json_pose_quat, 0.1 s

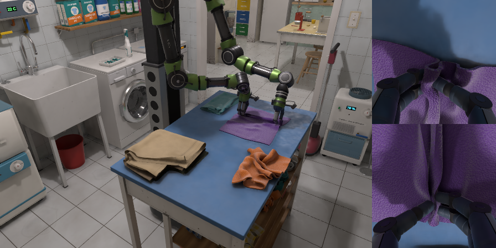R 369 109 876, -1 -1 -100, 1 -100 1, 2, tips 0 -9 140, 12 10 144, -12 10 144. L 569 109 875, 0 3 -100, 2 -100 -3, 0, tips 0 6 140, 12 -10 143, -12 -10 143. Base. Camera 916 -1221 1638, -51 70 -51, 82 57 -3
{"right": {"position": [0.369, 0.109, 0.876], "rotation": [0.007, 1.000, 0.007, -0.003], "gripper": 0.002, "thumb": [0.000, -0.009, 0.140], "index": [0.012, 0.010, 0.144], "middle": [-0.012, 0.010, 0.144]}, "left": {"position": [0.569, 0.109, 0.875], "rotation": [0.013, -1.000, -0.012, -0.002], "gripper": 0.000, "thumb": [0.000, 0.006, 0.140], "index": [0.012, -0.010, 0.143], "middle": [-0.012, -0.010, 0.143]}, "base": [0.000, 0.000, 0.000]}

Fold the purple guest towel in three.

{"right": {"position": [0.368, 0.105, 0.873], "rotation": [0.010, 1.000, 0.007, -0.005], "gripper": 0.000, "thumb": [0.000, 0.012, 0.129], "index": [0.012, -0.007, 0.136], "middle": [-0.012, -0.009, 0.135]}, "left": {"position": [0.568, 0.107, 0.873], "rotation": [0.012, -1.000, -0.012, -0.001], "thumb": [0.000, -0.013, 0.129], "index": [0.012, 0.008, 0.135], "middle": [-0.012, 0.009, 0.135]}}
